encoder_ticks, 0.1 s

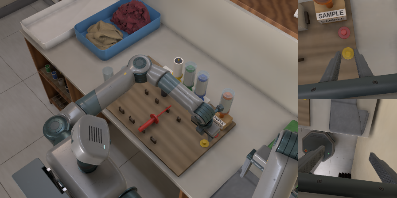R joints 5 134 23 92 -42 109 -162, 379 -468 478, 0 0 -100, 0 -100 0, 128. L joints 100 3 -96 91 -95 84 -90, 609 -107 86, 25 0 -97, 0 -100 0, 37. Torso joints 583. Base. Camera -145 -536 1461, 41 45 -80, 74 -67 0
2105,3568,2305,3097,1569,3291,205,128,3182,2080,954,3089,964,3000,1019,37,583,0,0,2048

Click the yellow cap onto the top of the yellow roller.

2104,3568,2305,3097,1569,3291,205,128,3177,2079,946,3095,950,2994,1028,37,583,0,0,2048
